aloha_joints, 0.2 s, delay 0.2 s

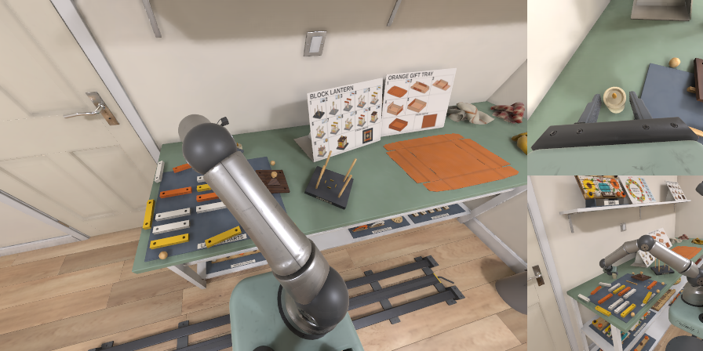R joints -38 47 -22 79 -34 60 107, 664 110 47, 29 -65 -71, -91 -41 0, 51. Torso joints 380. Base. Camera 9 133 588, 64 -15 -75, -22 -98 0
[-0.666, 0.816, -0.389, 1.378, -0.594, 1.050, 1.868, 0.47, 0.380, 0.000, 0.000, 0.000]

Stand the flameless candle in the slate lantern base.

[-0.612, 0.791, -0.342, 1.367, -0.532, 1.044, 1.805, 0.47, 0.380, 0.000, 0.000, 0.000]
